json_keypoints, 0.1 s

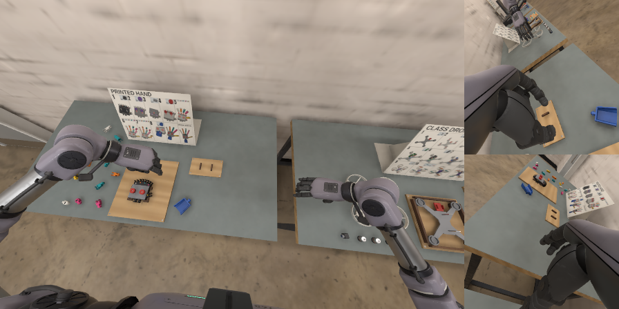R 340 -300 198, 0 0 -100, 18 98 0, 96, tips 15 -12 123, 26 105 124, 5 94 125, -15 99 122, -39 100 104. L 350 311 300, 0 0 -100, -8 100 0, 19, tips 15 -23 124, 23 -70 125, 5 -43 74, -11 -40 66, -27 -38 59. Base. Camera 218 6 843, 39 4 -92, 11 -99 0
{"right": {"points": [339.6, -300.5, 318.1, 329.7, -357.0, 197.8, 350.1, -242.8, 198.4], "thumb": [15.0, -12.0, 123.1], "index": [25.9, 105.5, 124.4], "middle": [5.0, 94.3, 124.6], "ring": [-15.5, 99.2, 122.5], "little": [-39.3, 100.3, 104.2]}, "left": {"points": [350.3, 310.7, 419.5, 348.3, 329.9, 299.6, 351.5, 291.5, 299.5], "thumb": [15.2, -22.8, 124.2], "index": [22.5, -69.8, 125.4], "middle": [5.0, -43.0, 73.8], "ring": [-11.3, -40.3, 66.0], "little": [-27.1, -37.8, 59.2]}, "base": [0.0, 0.0, 0.000]}

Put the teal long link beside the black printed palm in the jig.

{"right": {"points": [339.6, -300.5, 318.0, 331.9, -345.0, 197.7, 348.0, -254.8, 198.2], "index": [25.9, 104.5, 124.4], "middle": [5.0, 43.5, 80.3], "ring": [-10.8, 41.0, 81.2], "little": [-27.0, 40.8, 83.8]}, "left": {"points": [350.4, 310.6, 419.4, 348.4, 330.0, 299.4, 351.6, 291.3, 299.4], "thumb": [15.0, -22.1, 124.2], "index": [22.3, -70.1, 125.4], "middle": [5.0, -43.0, 73.9], "ring": [-11.4, -40.3, 66.1], "little": [-27.4, -38.0, 59.0]}, "base": [0.0, 0.1, 0.000]}
